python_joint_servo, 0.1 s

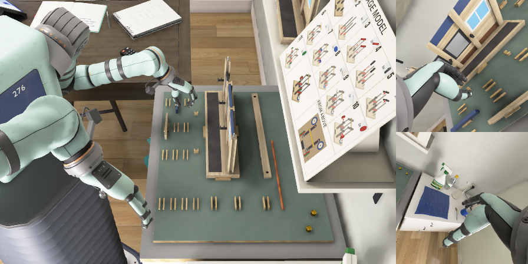R joints 120 55 -88 117 -124 91 -117, 431 -55 453, 0 0 -100, 100 0 0, 81, tips 13 -10 103, 18 89 104, 3 90 105. L joints -31 8 41 127 53 -81 20, 184 503 101, 1 2 -100, -85 -52 -2, 22, tips 13 -22 105, 18 -57 105, 4 -56 106. Torso joints 340. Base. Camera 746 -316 1106, -34 56 -76, 85 53 0
right.servo_j([2.099, 0.952, -1.543, 2.042, -2.168, 1.594, -2.037])
right.gripper.move(0.081)
right.move_thumb(0.013, -0.010, 0.103)
right.move_index(0.018, 0.089, 0.104)
right.move_middle(0.003, 0.090, 0.105)
left.servo_j([-0.535, 0.137, 0.708, 2.224, 0.927, -1.410, 0.347])
left.gripper.move(0.022)
left.move_thumb(0.013, -0.022, 0.105)
left.move_index(0.018, -0.057, 0.105)
left.move_middle(0.004, -0.056, 0.106)
torso.move(0.340)
base.move(0.000, 0.000, 0.000)

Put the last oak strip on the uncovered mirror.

right.servo_j([2.101, 0.952, -1.543, 2.041, -2.167, 1.594, -2.039])
left.servo_j([-0.692, 0.096, 0.549, 2.259, 0.790, -1.215, 0.370])
left.move_thumb(0.012, -0.022, 0.105)
torso.move(0.339)
